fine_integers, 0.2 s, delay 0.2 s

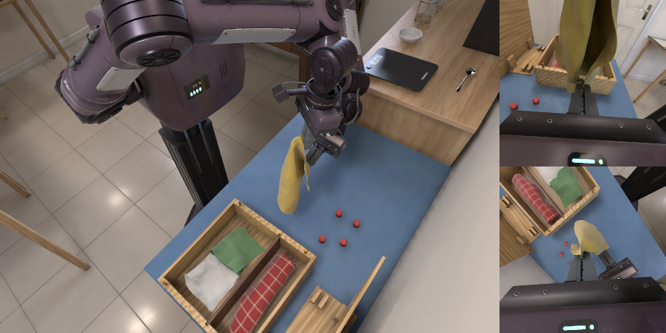R 374 73 361, -9 -18 -98, -88 47 0, 2. L 342 119 190, 6 -93 -35, -99 -10 11, 2. Base. Camera 651 -292 901, -48 34 -80, 69 72 -10
37439,7329,36143,15270,-25468,1571,172,34226,11944,18983,15882,-13254,9782,187,0,0,0

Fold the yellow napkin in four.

37098,7159,35827,11668,-27254,1157,0,34173,13764,20048,16131,-13953,9784,0,3,3,-2
